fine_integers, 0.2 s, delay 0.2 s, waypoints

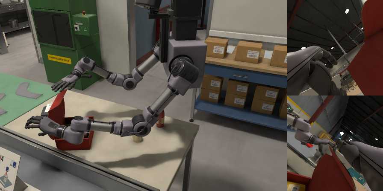R 668 -39 277, 26 49 -83, 35 75 56, 29, tips 55 104 74, 30 143 97, 5 153 103, -20 145 97, -44 122 85. L 791 210 239, 87 -25 -44, -42 12 -90, 66, tips 15 -6 124, 24 -87 125, 5 -88 125, -14 -87 122, -36 -87 109. Base. Camera 353 1240 966, -9 -87 -49, -99 11 -1
66833,-3944,27719,6295,27945,8436,2914,5546,10398,7425,3030,14327,9702,500,15297,10254,-2010,14465,9739,-4437,12248,8523,79103,20975,23940,-13404,17791,-11115,6602,1487,-641,12421,2418,-8731,12532,500,-8756,12514,-1439,-8723,12160,-3645,-8702,10940,0,0,0

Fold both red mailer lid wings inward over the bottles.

66685,-5807,27579,9334,28154,10093,2897,5541,10353,7478,3042,14274,9770,500,15257,10289,-1968,14476,9730,-4468,12248,8531,79032,21044,23834,-13469,17712,-11069,6587,1496,-622,12420,2382,-8752,12531,500,-8774,12516,-1404,-8743,12160,-3678,-8780,10938,18,24,4
